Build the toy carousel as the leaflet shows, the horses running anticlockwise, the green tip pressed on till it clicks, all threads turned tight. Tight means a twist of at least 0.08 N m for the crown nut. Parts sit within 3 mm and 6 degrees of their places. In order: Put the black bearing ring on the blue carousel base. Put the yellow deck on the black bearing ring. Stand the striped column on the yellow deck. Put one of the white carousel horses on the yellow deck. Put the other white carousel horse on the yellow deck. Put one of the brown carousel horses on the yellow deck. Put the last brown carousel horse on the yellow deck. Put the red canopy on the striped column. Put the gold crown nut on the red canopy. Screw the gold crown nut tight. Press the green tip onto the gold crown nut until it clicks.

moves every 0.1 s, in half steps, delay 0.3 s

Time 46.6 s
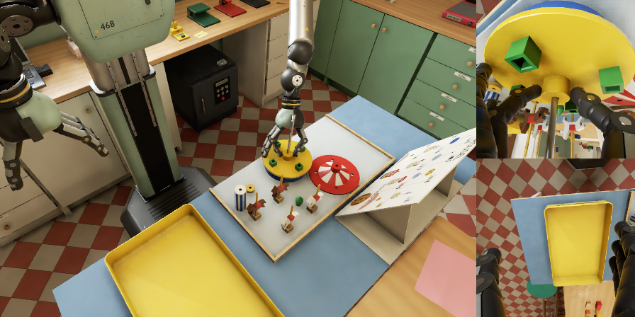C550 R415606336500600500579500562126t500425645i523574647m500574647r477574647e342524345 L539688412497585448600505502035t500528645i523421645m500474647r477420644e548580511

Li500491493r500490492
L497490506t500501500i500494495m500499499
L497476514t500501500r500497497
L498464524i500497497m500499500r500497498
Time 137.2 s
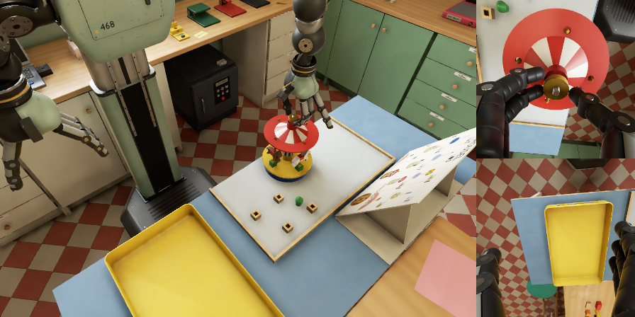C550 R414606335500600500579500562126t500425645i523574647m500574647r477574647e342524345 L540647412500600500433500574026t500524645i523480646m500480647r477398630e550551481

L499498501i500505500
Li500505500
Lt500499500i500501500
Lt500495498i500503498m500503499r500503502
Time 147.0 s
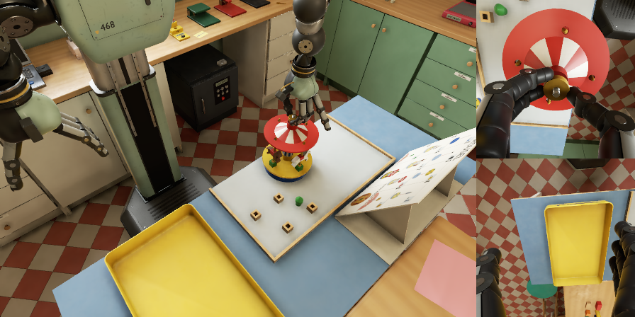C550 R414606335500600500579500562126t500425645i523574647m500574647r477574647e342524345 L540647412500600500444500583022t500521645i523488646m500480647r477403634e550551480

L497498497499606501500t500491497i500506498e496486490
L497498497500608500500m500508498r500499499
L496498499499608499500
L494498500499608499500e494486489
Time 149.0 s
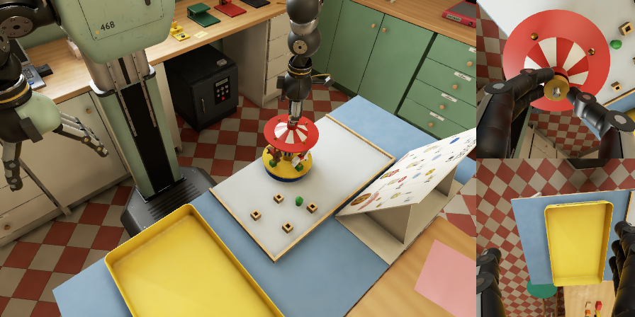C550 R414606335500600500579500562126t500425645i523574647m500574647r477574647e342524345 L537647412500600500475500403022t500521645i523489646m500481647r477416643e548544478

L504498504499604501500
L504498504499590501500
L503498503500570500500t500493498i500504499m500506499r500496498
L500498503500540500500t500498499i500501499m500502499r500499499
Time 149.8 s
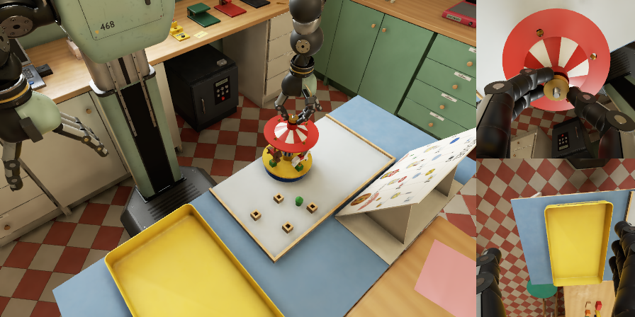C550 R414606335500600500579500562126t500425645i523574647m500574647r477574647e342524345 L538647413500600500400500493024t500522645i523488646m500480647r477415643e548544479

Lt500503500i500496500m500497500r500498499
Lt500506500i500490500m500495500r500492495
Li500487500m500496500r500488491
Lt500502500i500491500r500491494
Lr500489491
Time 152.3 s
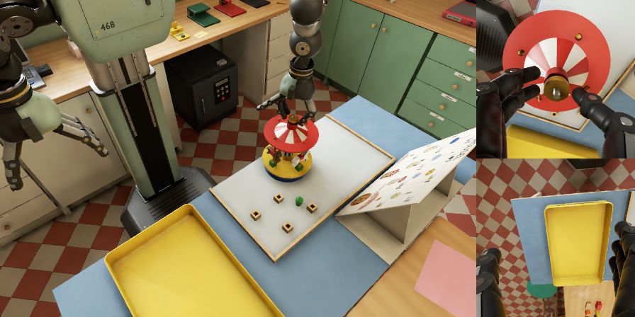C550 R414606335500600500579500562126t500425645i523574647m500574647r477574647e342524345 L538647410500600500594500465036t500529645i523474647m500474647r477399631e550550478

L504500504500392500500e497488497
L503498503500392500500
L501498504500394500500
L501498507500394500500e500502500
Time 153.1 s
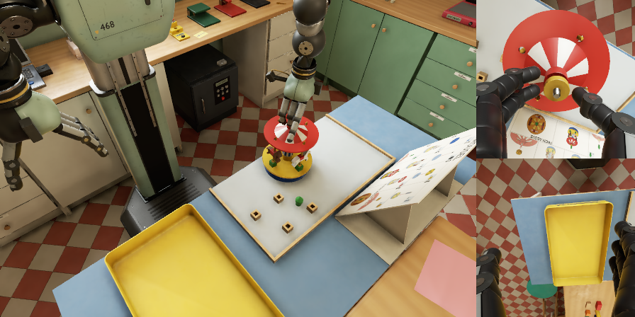C550 R415606335500600500579500562126t500425645i523574647m500574647r477574647e342524345 L540647411500600500530500596036t500529645i523474647m500474647r477399631e550550479

L497498506500410500500
L497500506500430500500e499500496
L499500504500460500500
L499498501
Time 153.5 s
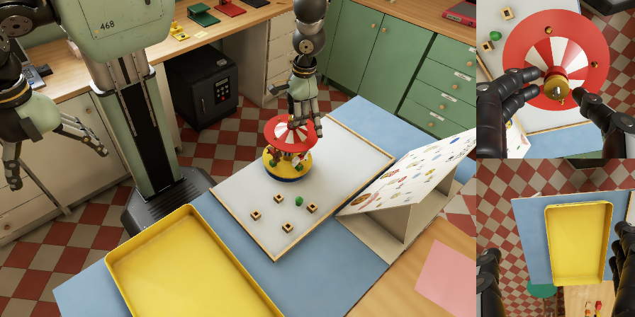C550 R414606335500600500579500562126t500425645i523574647m500574647r477574647e342524345 L540647412500600500453500588036t500529645i523474647m500474647r477399631e550553481

hold
hold
Lt500498500i500502500m500503500r500498498
Lt500495500i500505500m500506500
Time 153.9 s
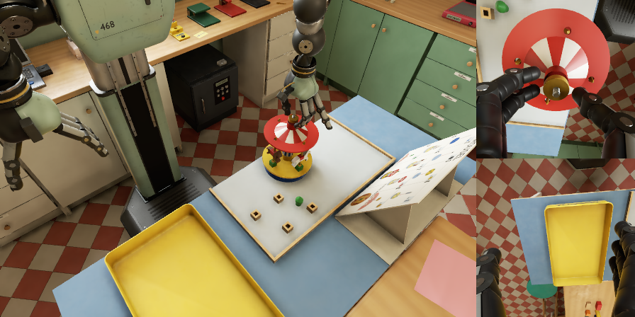C550 R414606335500600500579500562126t500425645i523574647m500574647r477574647e342524345 L539647412500600500433500574036t500529645i523474647m500474647r477399631e550552481

Lt500495500
Lt500495500i500505500m500506500
Lt500495500i500505500m500506499
Lt500495500i500505500m500502499
Lt500501500i500505500
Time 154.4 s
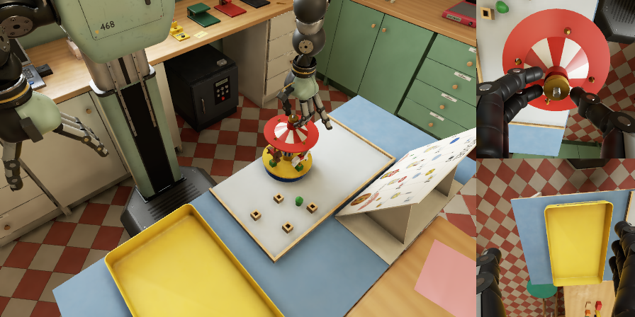C550 R414606335500600500579500562126t500425645i523574647m500574647r477574647e342524345 L539647412500600500433500574027t500525645i523478647m500479647r477400631e550552481

Lt500501500i500505500
Li500505500m500501500
Li500505500
Li500505500
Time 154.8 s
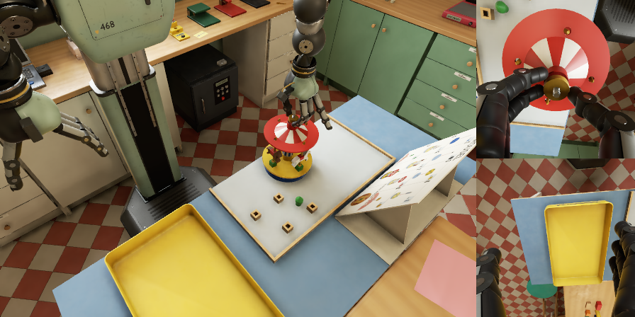C550 R414606335500600500579500562126t500425645i523574647m500574647r477574647e342524345 L539647412500600500433500574026t500523645i523484647m500479647r477400631e550552481

Li500505500
Lt500496499i500502499m500503499r500498498
Lt500493498i500503498m500506498r500501500
L497498503500504500500t500491497i500504497m500507498r500504504
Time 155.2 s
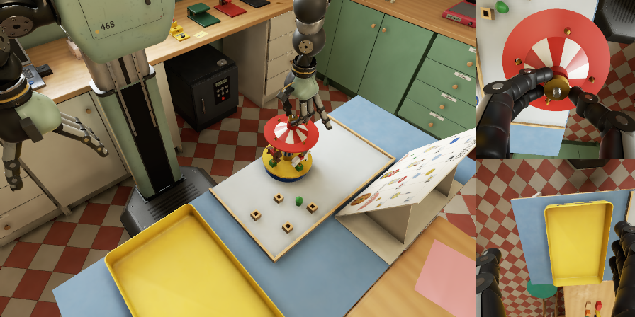C550 R414606335500600500579500562126t500425645i523574647m500574647r477574647e342524345 L540647412500600500433500574026t500524645i523489647m500480647r477400631e550552481

L499498501500528500500t500493498i500504498m500506498r500506505
L500498500500556500500r500505504e497490491
L499498499500582500500r500505503
L500498497499600499500r500504503
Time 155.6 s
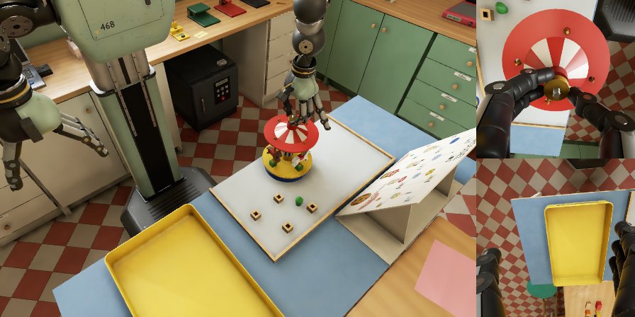C550 R414606335500600500579500562126t500425645i523574647m500574647r477574647e342524345 L540647412500600500440500580023t500522645i523489646m500480647r477404635e550552480

L500498497499606499500t500493498i500505498m500507498r500503502e496488487
L497498497500606500500t500492498i500506498m500508498r500505503
L497498497500606500500r500503502
L496498499500606500500r500503502e496484490
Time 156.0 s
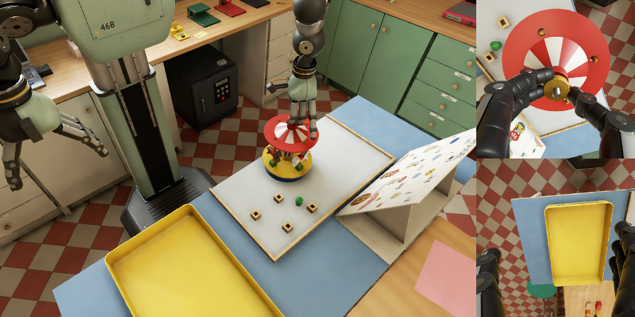C550 R414606335500600500579500562126t500425645i523574647m500574647r477574647e342524345 L540647411500600500505500600023t500522645i523489646m500480647r477409639e550549479

L496498499500608500500t500492497r500503501
L494498500500608500500r500501501
L493498501500608500500r500501500e494484489
L493498501500608500500r500502501
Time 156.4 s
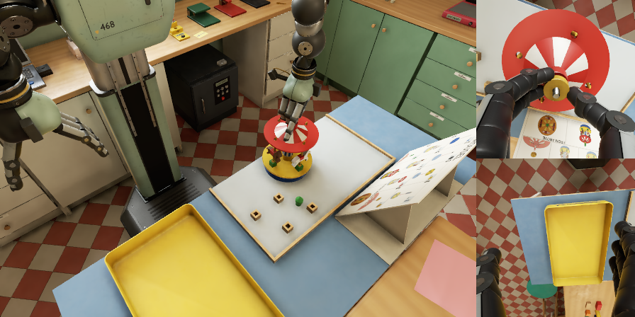C550 R414606335500600500579500562126t500425645i523574647m500574647r477574647e342524345 L539647410500600500576500565023t500522645i523489646m500481647r477414642e549546477

L494498503500606500500r500499499e500500497
L494498503500606500500
L494498506500608500500
L494498506500608500500
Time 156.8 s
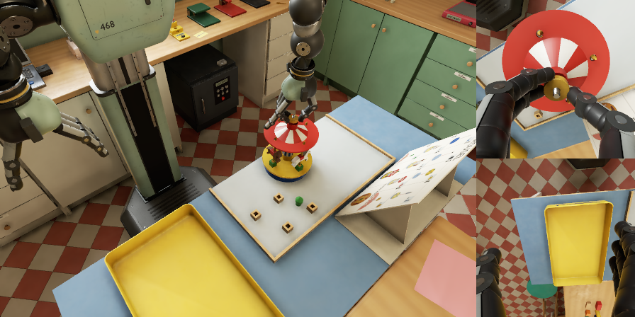C550 R414606335500600500579500562126t500425645i523574647m500574647r477574647e342524345 L538648410500600500599500490023t500522645i523490646m500481647r477419645e548544476

L496498507499608501500e501508501
L496498507499608501500
L499498507499608499500
L499498507499608499500e500500500
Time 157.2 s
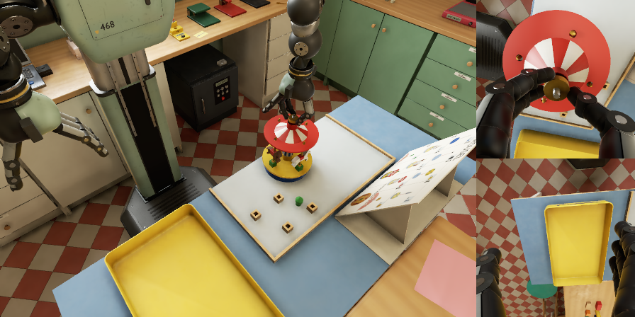C550 R414606335500600500579500562126t500425645i523574647m500574647r477574647e342524345 L537648411500600500561500421023t500522645i523490646m500481647r477417643e548544477

L499498507500606500500
L501498507500606500500
L501498507500608500500
L503498506500608500500e504510504
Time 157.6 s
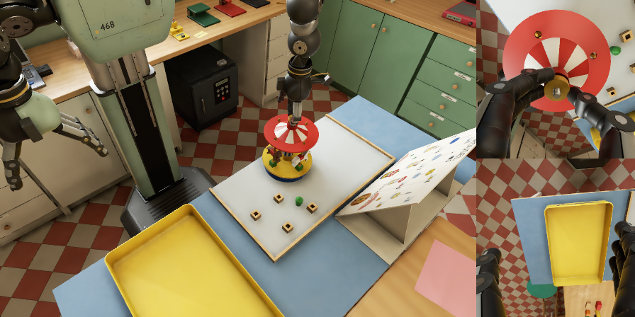C550 R414606335500600500579500562126t500425645i523574647m500574647r477574647e342524345 L537648412500600500485500401023t500522645i523490646m500481647r477416643e548544478

L503498506499606501500
L503498506499604501500
L503498503499590499500
L503498503499570499500t500493498i500503499m500506498
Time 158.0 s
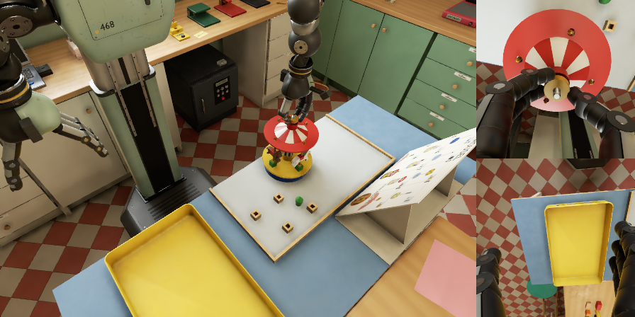C550 R414606335500600500579500562126t500425645i523574647m500574647r477574647e342524345 L538648413500600500418500443023t500522645i523490646m500481647r477416643e548545479

L500498503500540500500t500498500i500501500m500502500r500499499
Lt500501500i500499500m500499500r500499500
hold
Lt500501500i500499500m500499500r500498499
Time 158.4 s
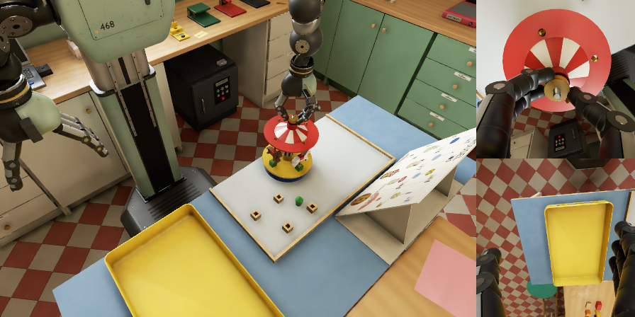C550 R414606335500600500579500562126t500425645i523574647m500574647r477574647e342524345 L538648413500600500400500492023t500522645i523489646m500481647r477417644e548543479

L499498501500500500500t500501500m500499500
Lt500503500i500496500m500497500r500496498
Lt500507500i500490500m500495500r500492495
Lt500505500i500485500r500493496
Lt500502500i500490500m500498500r500489492
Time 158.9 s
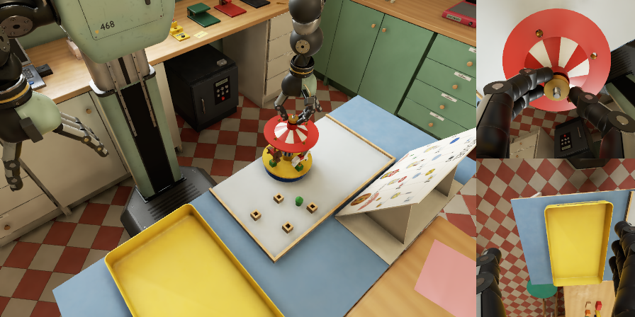C550 R414606335500600500579500562126t500425645i523574647m500574647r477574647e342524345 L538648413500600500400500493028t500525645i523487647m500479647r477415643e548543479

Lr500493495
Lt500498500i500499500r500492494
L499498501500496500500t500499500i500499500m500499500r500493494
L497498503500472500500
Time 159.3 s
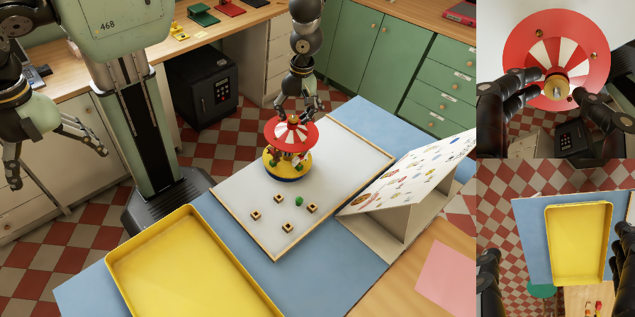C550 R414606335500600500579500562126t500425645i523574647m500574647r477574647e342524345 L538648413500600500400500493036t500529645i523475647m500475647r477405636e548543479

L496498501500442500500
L496498501500416500500r500496496
L496500501500400500500e501510496
L493500499500394500500
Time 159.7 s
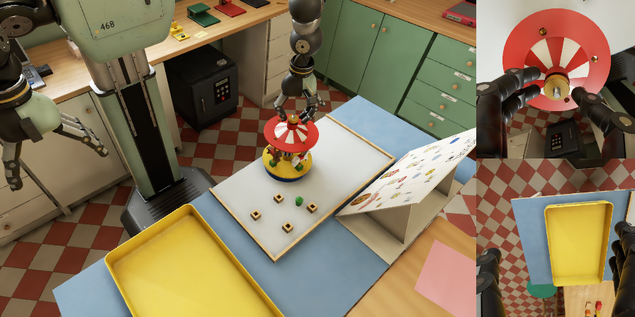C550 R414606335500600500579500562126t500425645i523574647m500574647r477574647e342524345 L538647413500600500404500471036t500528645i523474647m500474647r477401633e548544479

L494498497500392500500r500498498
L496498499500390500500
L497500497500392500500e501508493
L499498496501390499500
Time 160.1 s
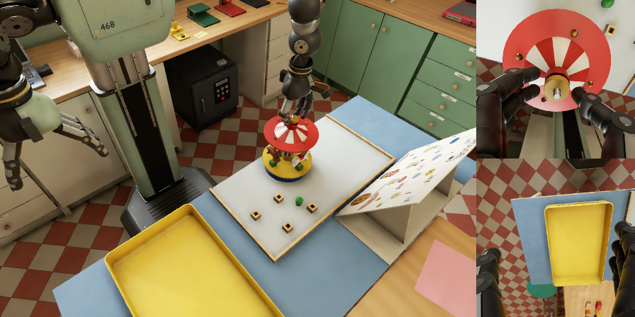C550 R414606335500600500579500562126t500425645i523574647m500574647r477574647e342524345 L537648412500600500453500412036t500528645i523474647m500474647r477401633e549547479

L499498496501392499500r500497498
L500500497500390500500r500495496
L500498497500392500500r500496496e501510496
L501498499500390500500r500497497
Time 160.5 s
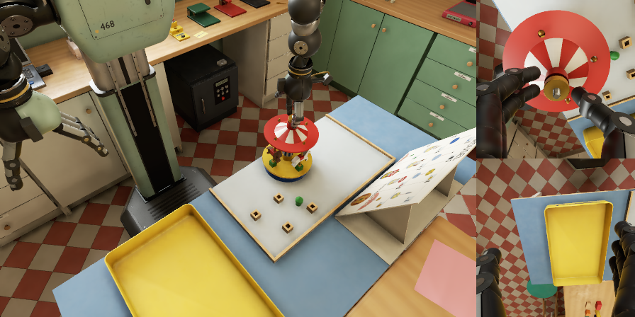C550 R414606335500600500579500562126t500425645i523574647m500574647r477574647e342524345 L537648411500600500533500406036t500528645i523474647m500474647r477402633e550550478

L501498499500390500500e497492491
L503500500500390500500r500497498
L506498500500392500500e500502497
L506500503500392500500r500497497
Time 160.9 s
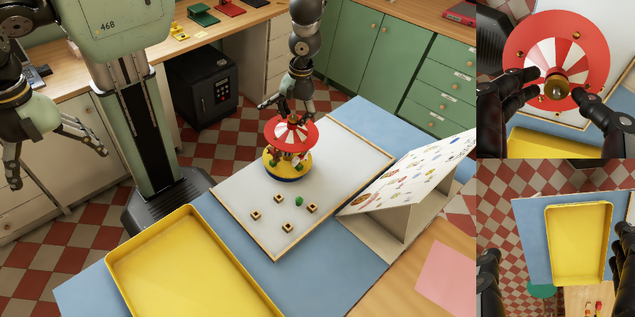C550 R414606335500600500579500562126t500425645i523574647m500574647r477574647e342524345 L538648410500600500592500461036t500528645i523474647m500474647r477400632e550551478

L503498503500392500500e499498496
L501498504500390500500r500499499e497492494
L503496503500392500500
L503498506500392500500
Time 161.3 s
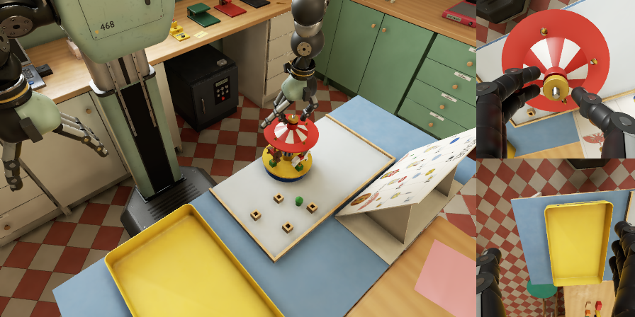C550 R414606335500600500579500562126t500425645i523574647m500574647r477574647e342524345 L539648410500600500591500541036t500528645i523474647m500474647r477398629e550551478

L501500507500390500500e500500500
L501500507500390500500e497486497
L500498506500396500500
L499498507500410500500
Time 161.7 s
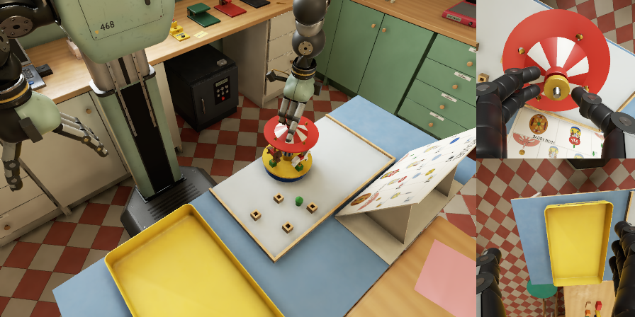C550 R414606335500600500579500562126t500425645i523574647m500574647r477574647e342524345 L540648411500600500531500595036t500528645i523474647m500474647r477397629e550551479

L499498507500428500500
L499498504500458500500
hold
hold
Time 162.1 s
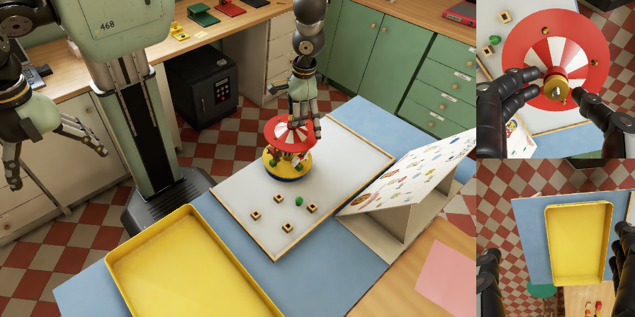C550 R414606335500600500579500562126t500425645i523574647m500574647r477574647e342524345 L540648412500600500464500593036t500528645i523474647m500474647r477397629e550552480

Lt500498500i500502500m500503500
Lt500494500i500505500m500506500
hold
Lt500494500i500505500m500506500
Lt500494500i500505500m500506500
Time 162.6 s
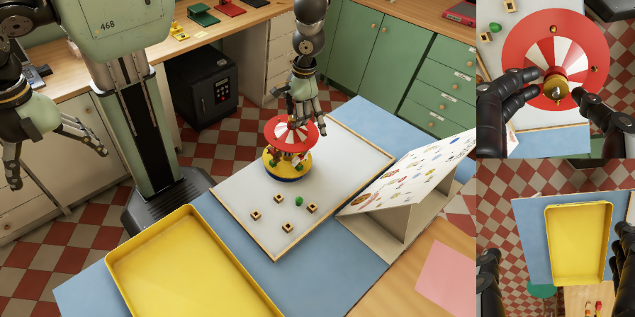C550 R414606335500600500579500562126t500425645i523574647m500574647r477574647e342524345 L540648412500600500459500591034t500527645i523475647m500475647r477397629e550553480

Lt500499500i500505500m500502499
Li500505500
Li500505500
Li500505500
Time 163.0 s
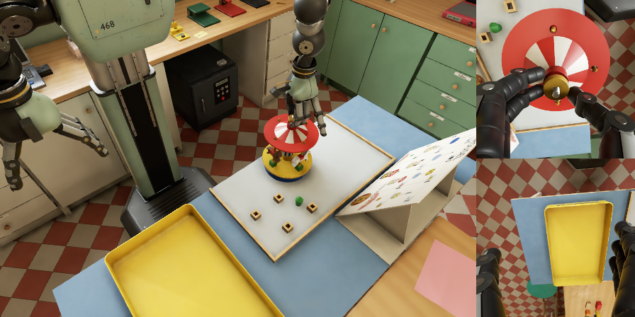C550 R414606335500600500579500562126t500425645i523574647m500574647r477574647e342524345 L540648412500600500459500591024t500522646i523481647m500480648r477397629e550552480

Li500505500
Li500505500m500501500
Lt500493498i500504499m500505499r500502501
Lt500487495i500507496m500509497r500506505
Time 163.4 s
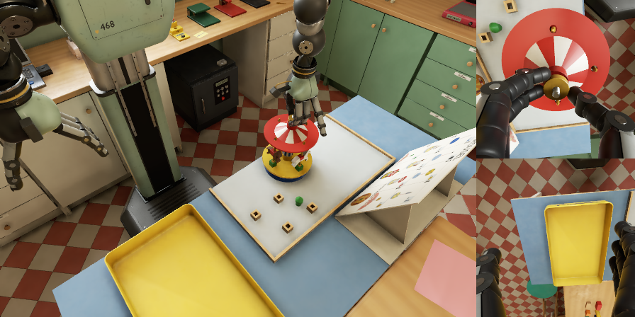C550 R414606335500600500579500562126t500425645i523574647m500574647r477574647e342524345 L540648412500600500459500591025t500523645i523487647m500480647r477397629e550552480

Lt500487495i500507496m500510497r500506505
L499498501500504500500t500487496i500508497m500510497r500506505e499492496
L499498499500530500500t500488496i500508497r500506505e497490491
L499498499500558500500r500507505
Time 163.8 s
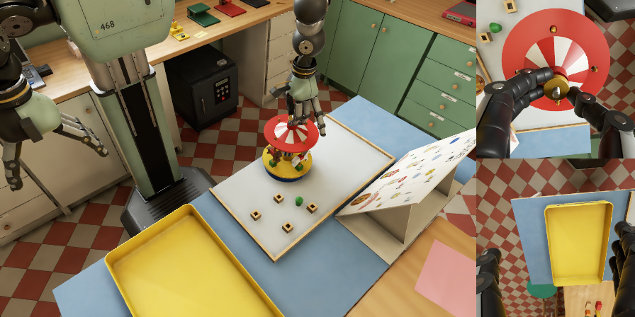C550 R414606335500600500579500562126t500425645i523574647m500574647r477574647e342524345 L540648412500600500459500591022t500521645i523488646m500480647r477402633e550553480

L497498497500584500500m500511497r500507504
L497498497500602500500t500487495i500509496m500512496r500507504e496484487
L496498496499610501500t500485495i500511496m500513496r500507504
L494498497500612500500t500484494i500511495m500514495r500507504
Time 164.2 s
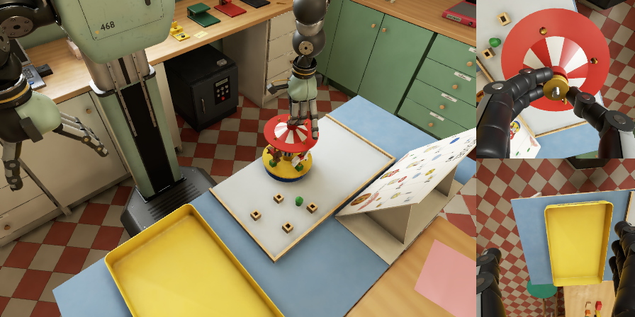C550 R414606335500600500579500562126t500425645i523574647m500574647r477574647e342524345 L540648411500600500498500600022t500520645i523488646m500480647r477410638e550551479

L494498497500612500500r500507504
L493498499500614500500r500507503e496484490
L493498501500612500500i500510496
L493498501500612500500e494484489
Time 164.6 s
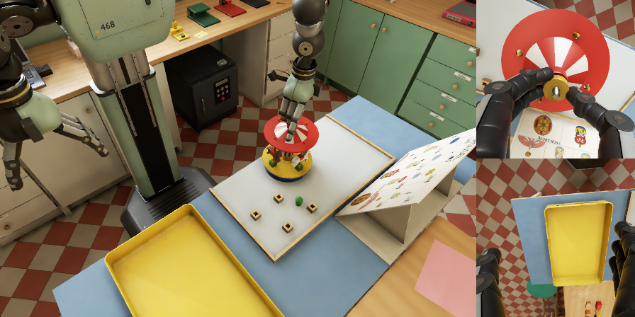C550 R415606335500600500579500562126t500425645i523574647m500574647r477574647e342524345 L539648410500600500573500568021t500520645i523489646m500481647r477418643e549548478

L491498503500612500500
L493498504500610500500
L494498506500610500500e501500501
L494498506500610500500
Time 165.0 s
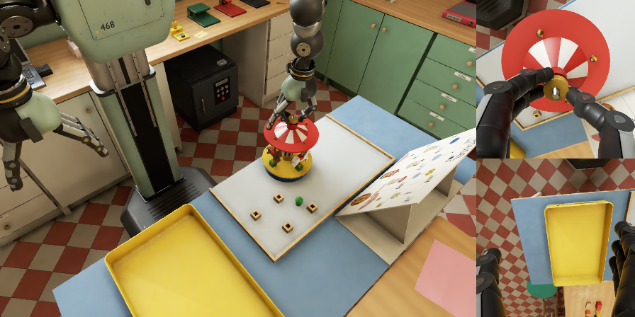C550 R414606335500600500579500562126t500425645i523574647m500574647r477574647e342524345 L538648410500600500599500490021t500520645i523489646m500481647r477423645e548545476

L496498507500610500500
L496498507500612500500e503508503
L497500508499612501500e503508506
L499500510499612501500
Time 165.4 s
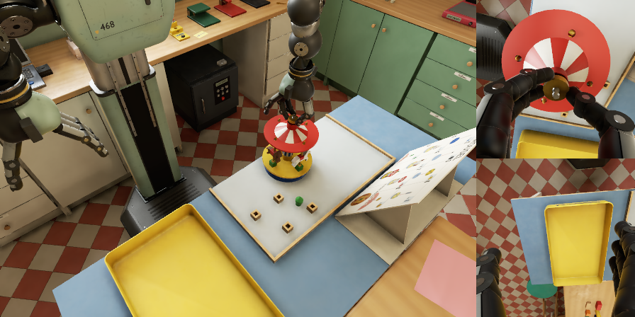C550 R414606335500600500579500562126t500425645i523574647m500574647r477574647e342524345 L537648410500600500559500419021t500520645i523489646m500481647r477423645e548544476

L500500508499610499500
L501500507499608499500e501508501
L503500506500594500500
L501500504500574500500
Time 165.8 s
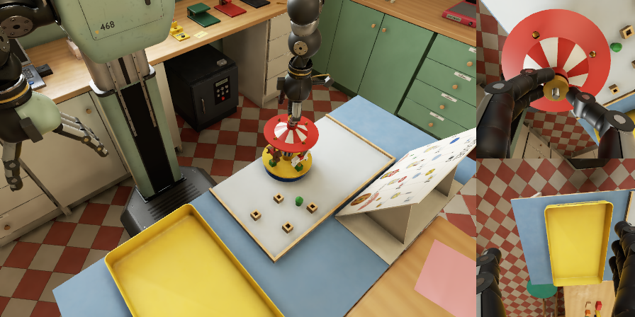C550 R414606335500600500579500562126t500425645i523574647m500574647r477574647e342524345 L537648412500600500479500402022t500520645i523490646m500480647r477423645e548544478

L501500504500542500500
L500500503500516500500i500507497m500515495
hold
Li500505498m500517494
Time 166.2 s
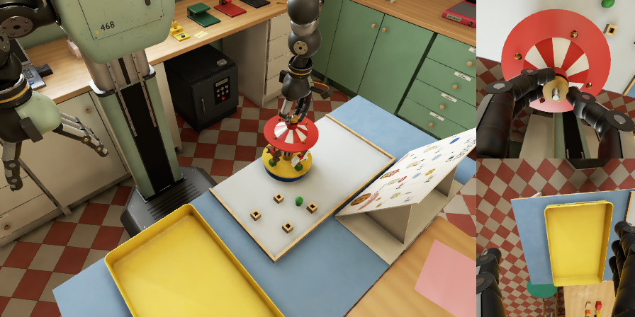C550 R414606335500600500579500562126t500425645i523574647m500574647r477574647e342524345 L537648412500600500432500427023t500520645i523491645m500480647r477423645e548545478

Li500504499
Lt500490498i500495503m500511497r500497499
Lt500508505i500465508m500491504r500489495
Lt500536505i500439502m500465504r500485492
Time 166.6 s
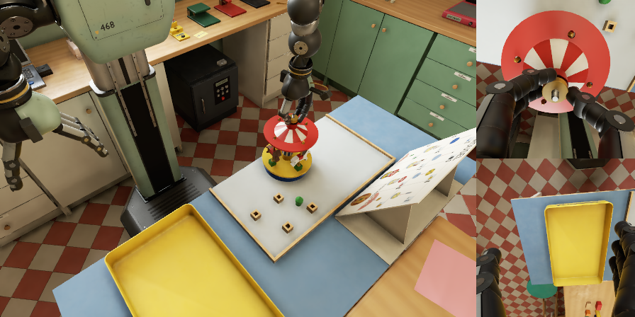C550 R414606335500600500579500562126t500425645i523574647m500574647r477574647e342524345 L537648412500600500431500428023t500520645i523492645m500479647r477423645e548544478

Lt500544503i500424487m500460502r500483489
Lt500545497i500444482m500457496r500485490
Lt500530494r500489492
Li500487491
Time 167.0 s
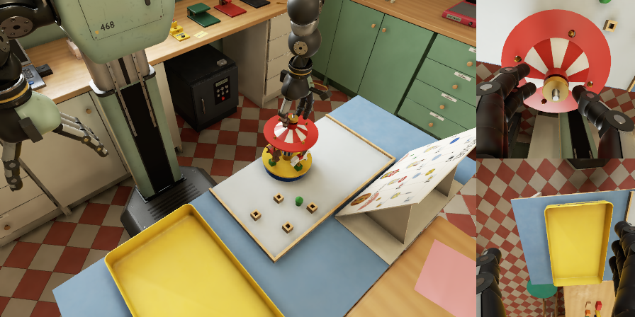C550 R414606335500600500579500562126t500425645i523574647m500574647r477574647e342524345 L537648413500600500431500428075t500545651i523436650m500452652r477409638e548545478

Lt500509496i500490493
Lt500503498i500491493m500500499
L499484501t500498499m500504499
L500468500t500494500m500507500
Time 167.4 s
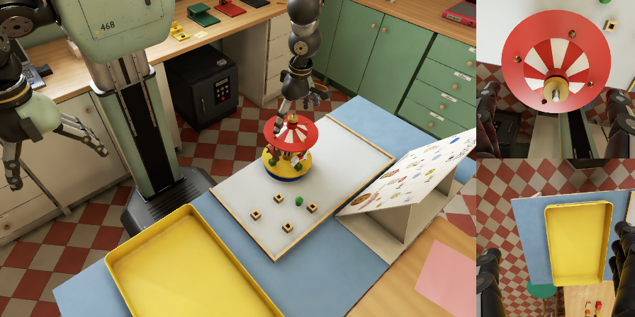C550 R414606335500600500579500562126t500425645i523574647m500574647r477574647e342524345 L537648413500600500431500428126t500573646i523404634m500426647r477398629e548545478

L503464494t500491500m500509500
L504466484t500490500m500510500
L507476473t500491500m500511500
L510488465t500493499m500511499
